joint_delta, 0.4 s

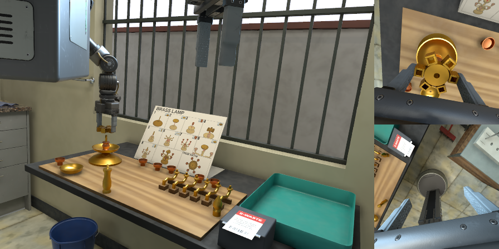R joints 122 27 -92 140 -75 28 -154, 350 -164 466, 0 0 -100, 0 -100 0, 110. L joints 70 107 -112 101 -49 -2 -54, 156 679 172, 0 0 -100, 69 -72 0, 84. Torso joints 930. Camera 214 -571 437, 24 95 -18, 97 -23 8

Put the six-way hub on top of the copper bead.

R500501500502500500500500 L492465436477575494513490
